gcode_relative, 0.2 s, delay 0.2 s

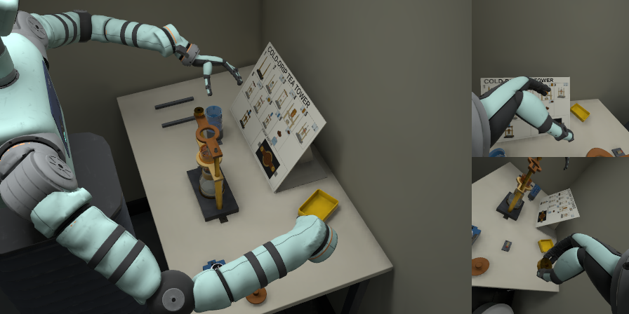R 513 -338 1022, 0 0 -100, 45 89 0, 20, tips 13 21 104, 18 53 106, 3 54 105. L 501 154 1111, 13 -75 -64, -98 -17 0, 81, tips 13 9 103, 17 -88 105, 3 -88 105. Base. Camera 171 -863 2012, 22 63 -75, 94 -35 -1

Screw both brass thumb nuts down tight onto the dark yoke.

T1 G91 G1 X0.0 Y0.0 Z0.0 A0.0 B0.0 C0.0 S5.2
